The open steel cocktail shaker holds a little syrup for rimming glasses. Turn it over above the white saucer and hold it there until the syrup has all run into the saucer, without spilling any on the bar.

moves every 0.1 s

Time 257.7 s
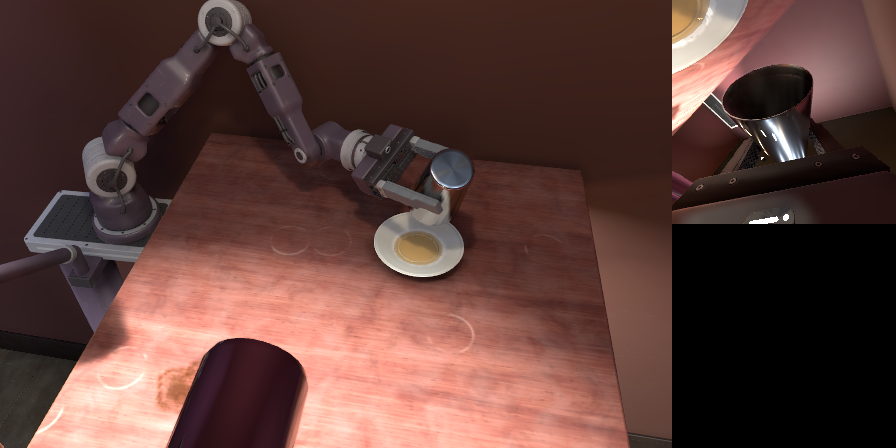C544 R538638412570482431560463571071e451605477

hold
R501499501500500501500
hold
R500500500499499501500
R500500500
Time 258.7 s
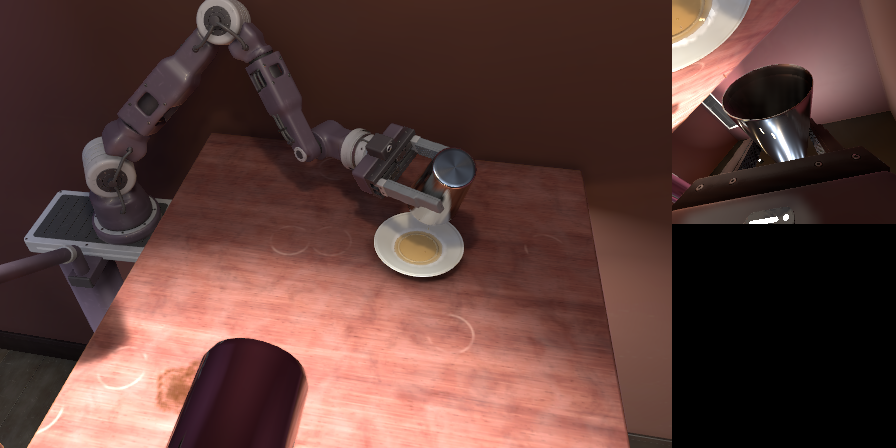C544 R539638413571483432560465572071e451605477

hold
hold
hold
R500500500500500499500
hold
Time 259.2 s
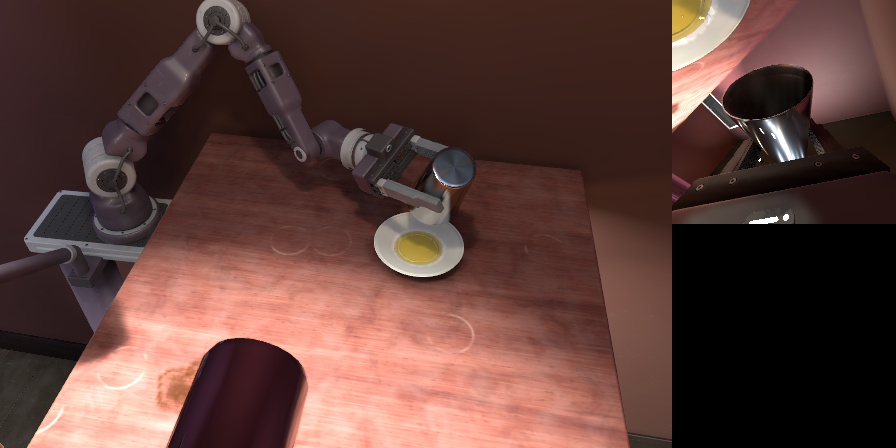C544 R539638413571483432560464572071e451605477

hold
R499500499
R499500499501501499500
hold
R500500500500500499500
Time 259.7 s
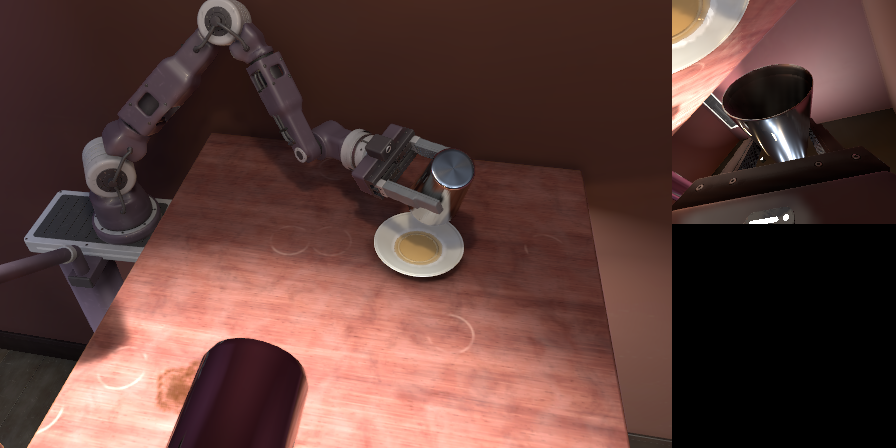C544 R539638413570483431560463571071e451605477

R499499500500500499500
R499499499
R500500499501500499500
R500500499
R499500500500500499500
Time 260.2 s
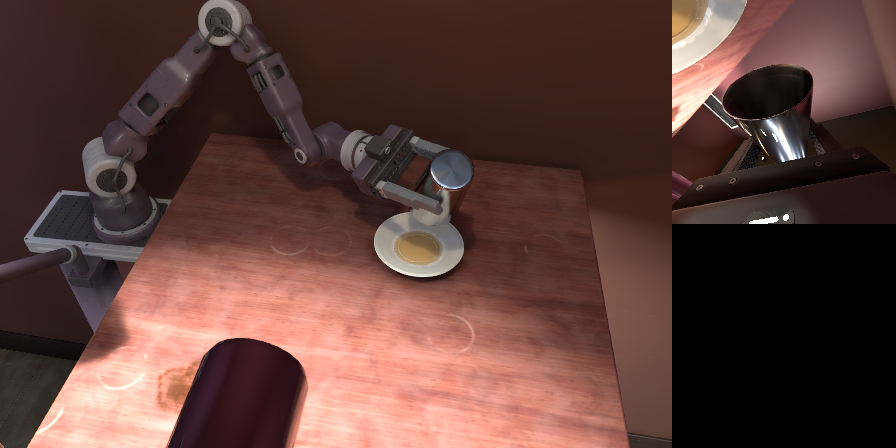C544 R538638412570482431560462571071e451605477

hold
R500500499501501499500
hold
R499500500500500499500
R499500500500500499500
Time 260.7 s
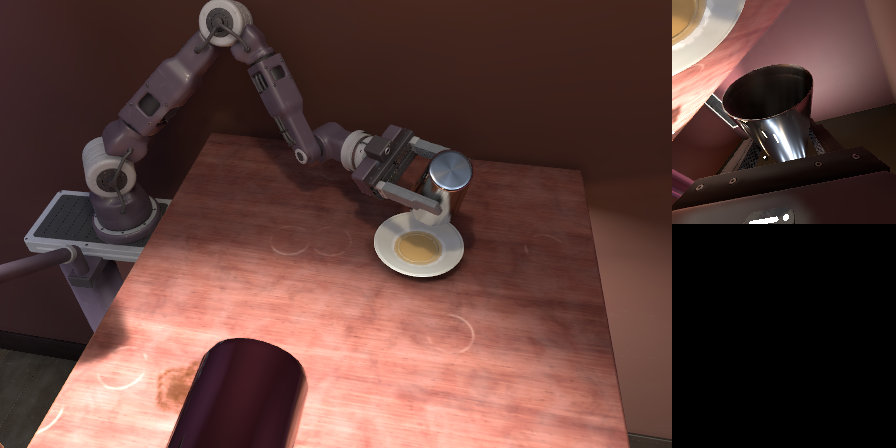C544 R538638412569481430559460570071e452606477

R499499499
R500499499501500499500
hold
R499500500
R499500499500500499500
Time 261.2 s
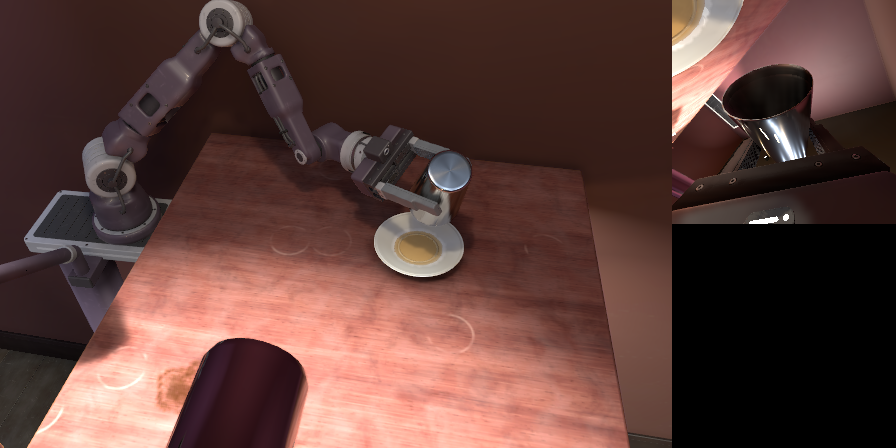C544 R538638412569481430559459570071e452606477

hold
R500500499501501499500
hold
R499500500500500499500
R499500500500500499500
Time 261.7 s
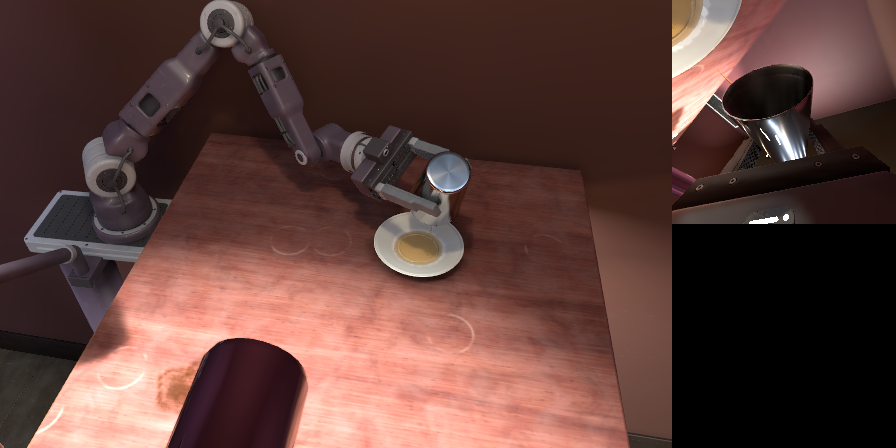C544 R537638411568480430559457569071e452606477

hold
hold
hold
hold
hold
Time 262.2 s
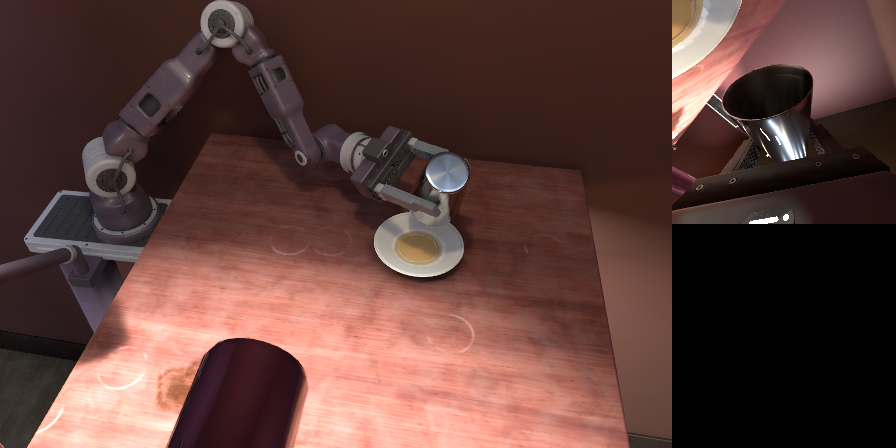C544 R537638411568480429559457569071e452606477

hold
hold
hold
R498500498502501497500
R496500496503501494500
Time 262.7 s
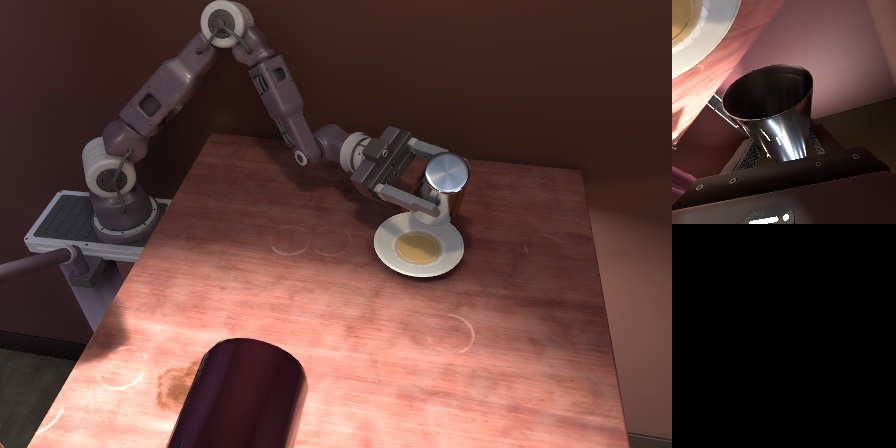C544 R537638411567480429558455568071e452606477

R493502493506503490500
R489504491508504485500
R484506488511506480500
R481507487512507478500
R479508487513507477500
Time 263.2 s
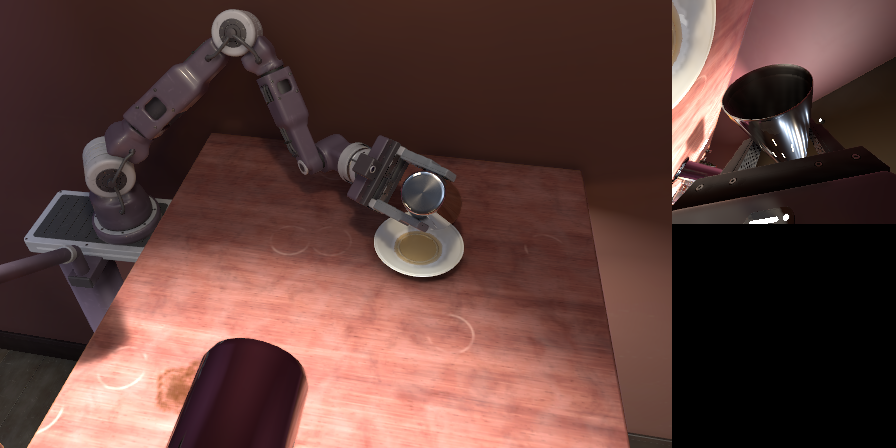C544 R531640407557475422548433556071e456611478

R479508487514507476500
R479506488513507476500
R479505490513507476500
R480506490513507477500
R481508491513507477500
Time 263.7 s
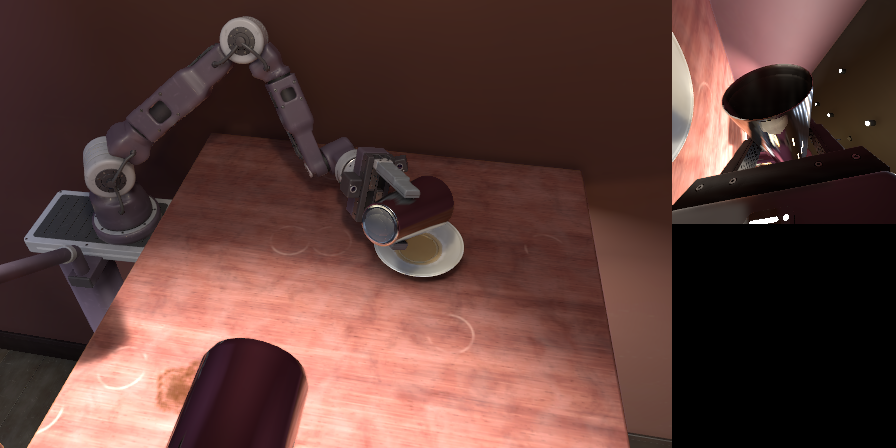C544 R519644400532476408514406530071e458613478

R483512493513507476500
R485514495513507476500
R487514496513506477500
R489513497513506477500
R491510494513507477500
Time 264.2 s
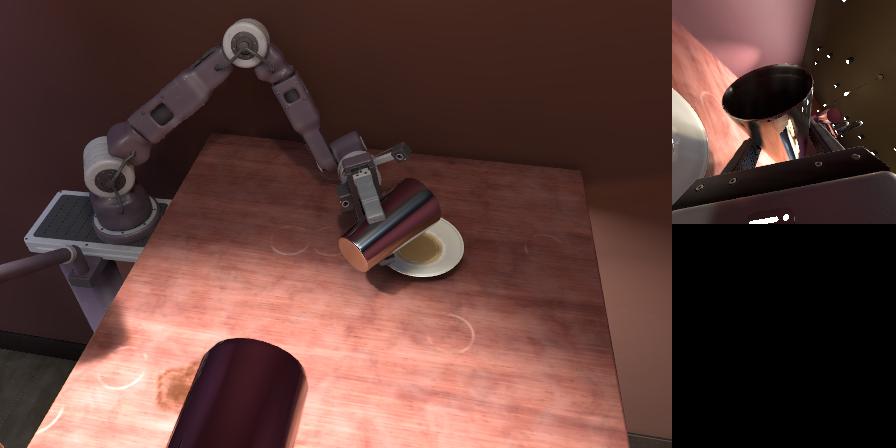C544 R512651397515488402477403508071e459614477

R493506489514507477500
R496501478513506477500
R499498469513506477500
R502496460513506477500
R504495456512506478500
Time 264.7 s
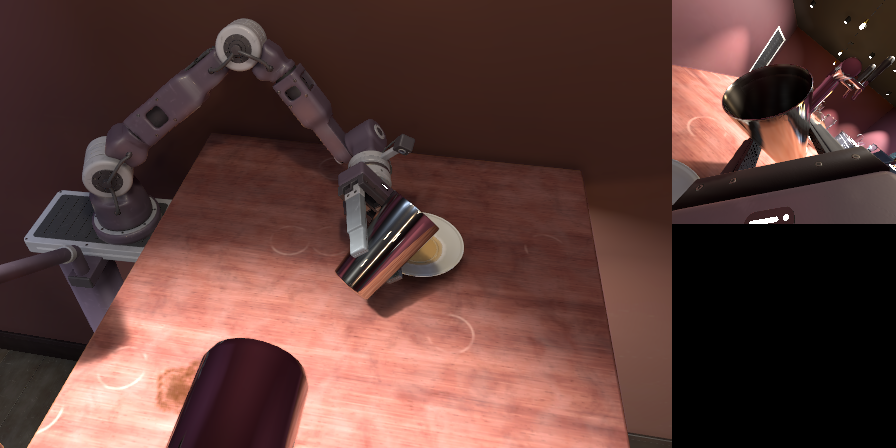C544 R510652384500512401435424491071e458610467

R505495452511506478500
R505497451511505479500
R506499450511505479500
R506501452511505479500
R506505453512505478500
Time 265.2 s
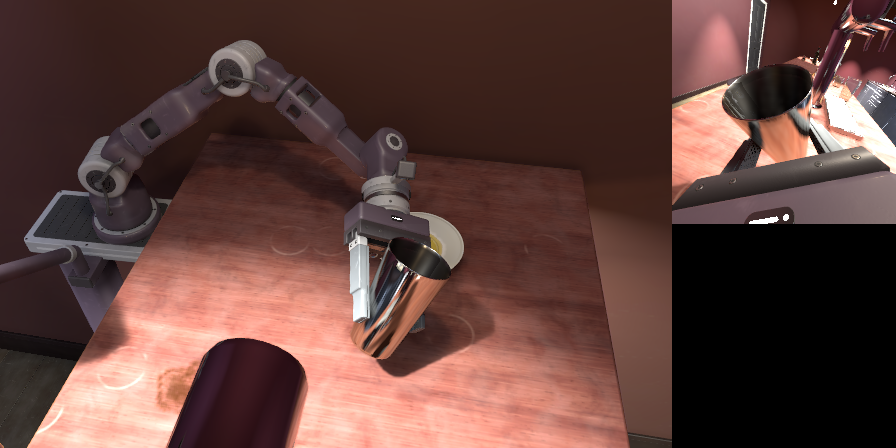C544 R512652361498532405412455487071e459611449

R506509456512505478500
R506514460512505478500
R505519465511505479500
R504524473508504485500
R503527483504502492500
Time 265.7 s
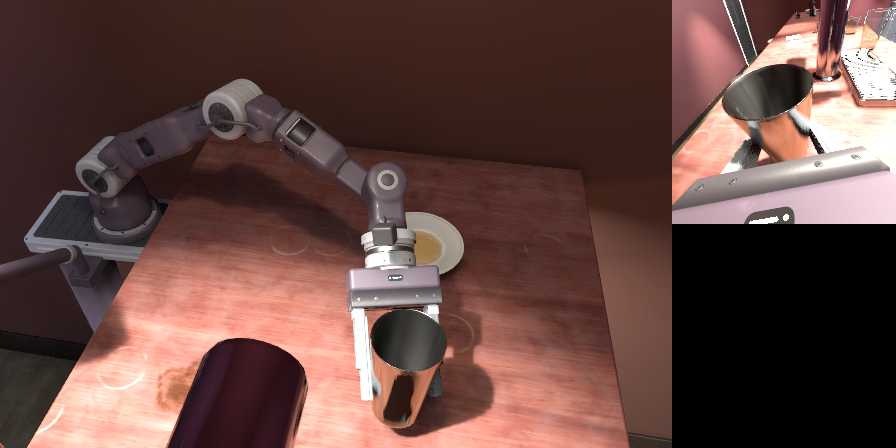C544 R515660339505552415400497492071e459618432

R502524491
R500517497
R500511500
R500506500
R500502500
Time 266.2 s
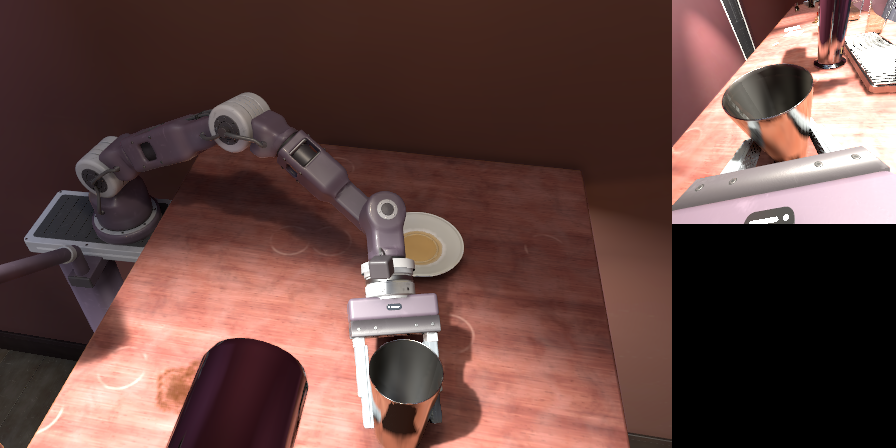C544 R515669337506553415400500492071e461621430

R500501500
hold
hold
R500500500500500500539
hold
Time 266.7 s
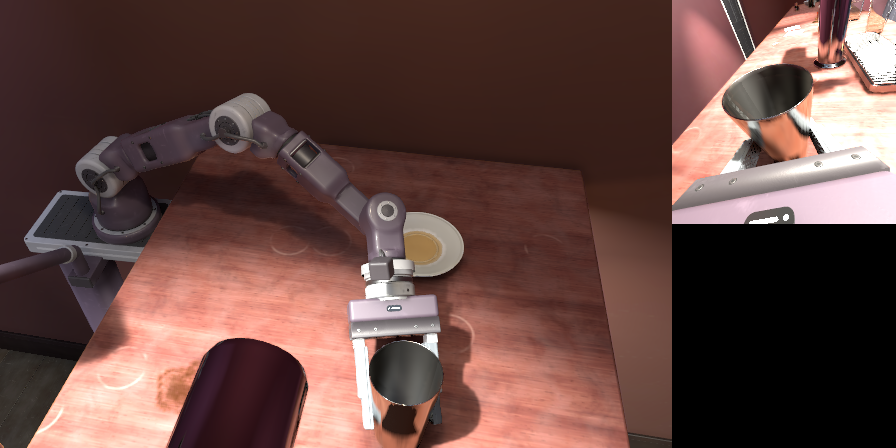C544 R515669336506553415400499492071e461622430

hold
hold
hold
hold
R500500501
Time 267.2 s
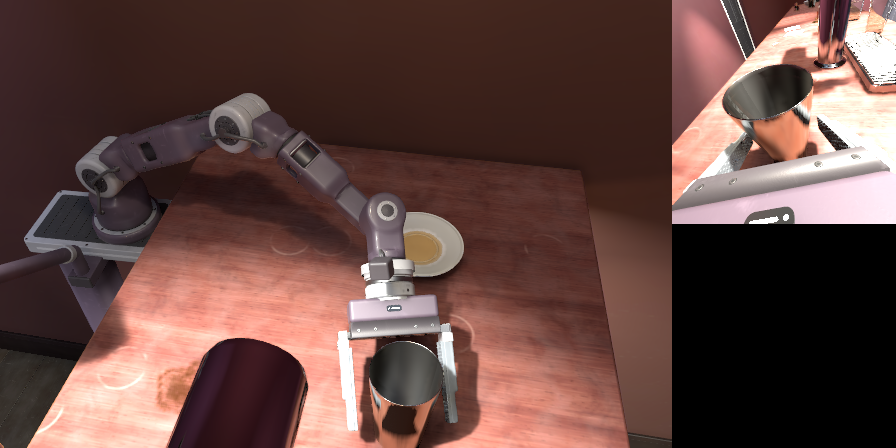C544 R515669336506553415400500492110e461622430

R500498504
R499495508
R498490515
R498485523
R498480532
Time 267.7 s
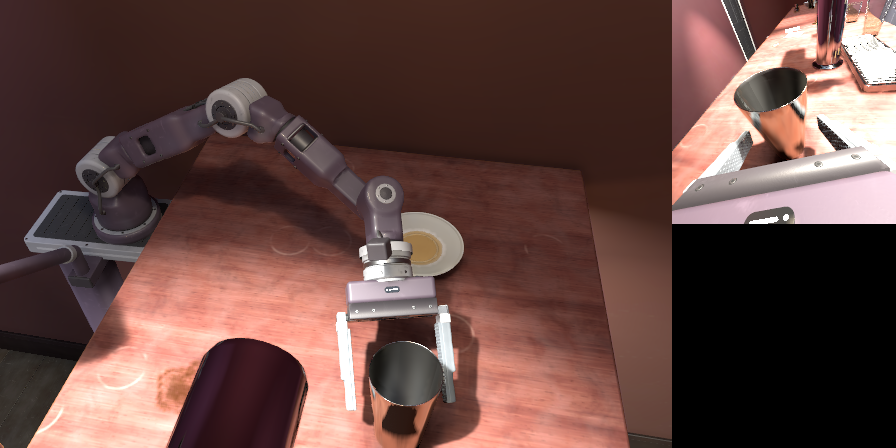C544 R515665343507553415400500492110e460616435

R497477537
R497478535
R497481530501500500500
R498487521
R499492513
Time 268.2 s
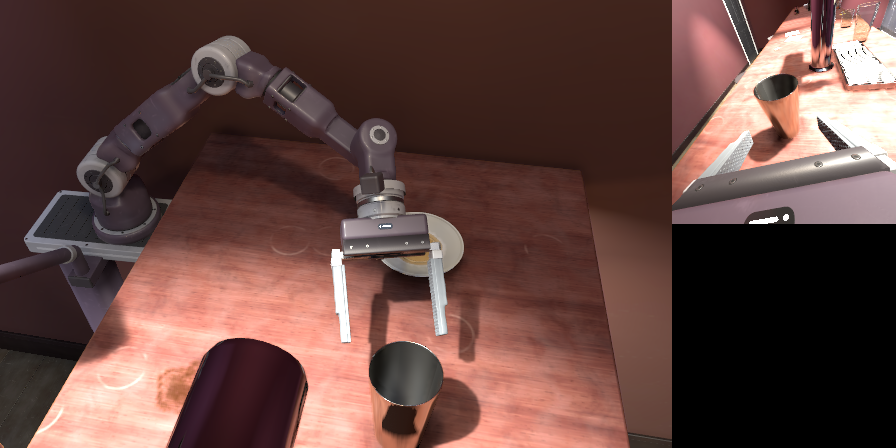C544 R513655359507553415400500492110e454606446

R499497506
hold
R500500500
hold
hold
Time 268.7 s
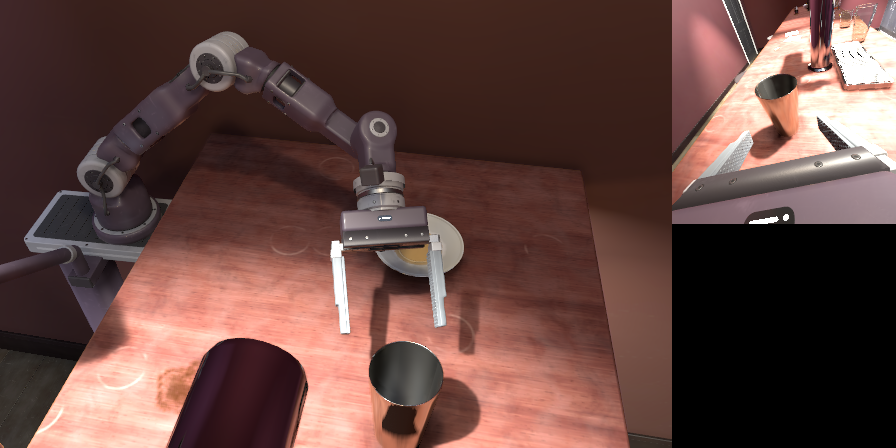C544 R513654361507553416400500492110e454606447

hold
hold
hold
hold
hold
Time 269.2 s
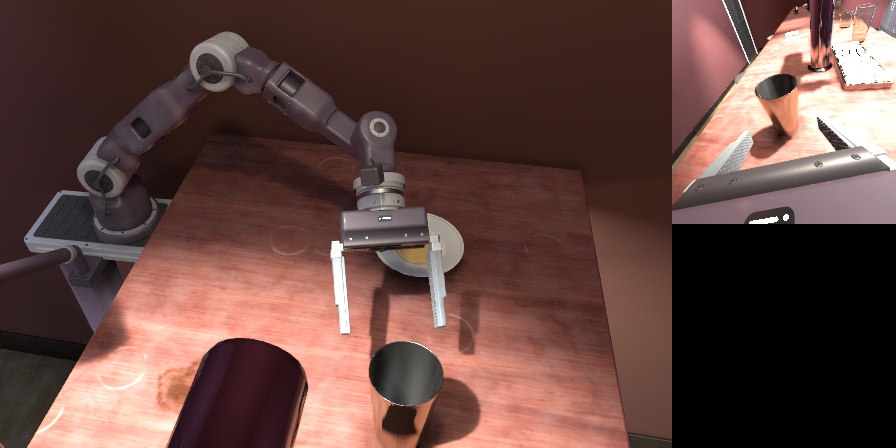C544 R513654361507553416400500492110e454606447

hold
hold
hold
hold
hold
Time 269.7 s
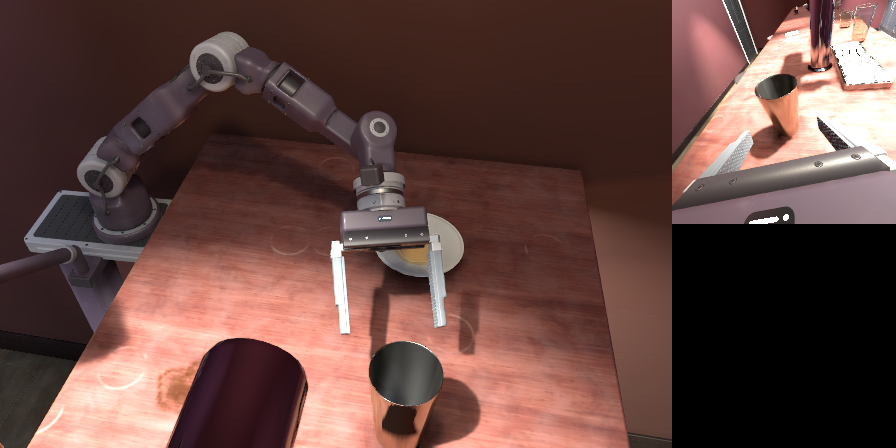C544 R513654361507553416400500492110e454606447

hold
hold
hold
hold
hold
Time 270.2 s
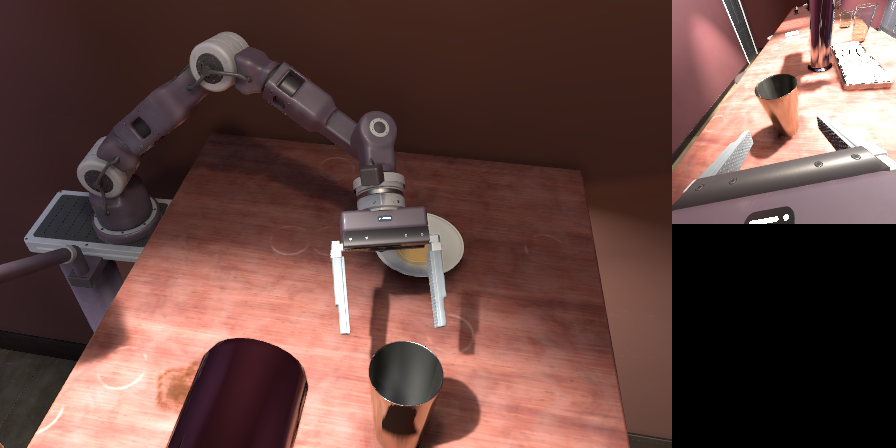C544 R513654361507553416400500492110e454606447

done
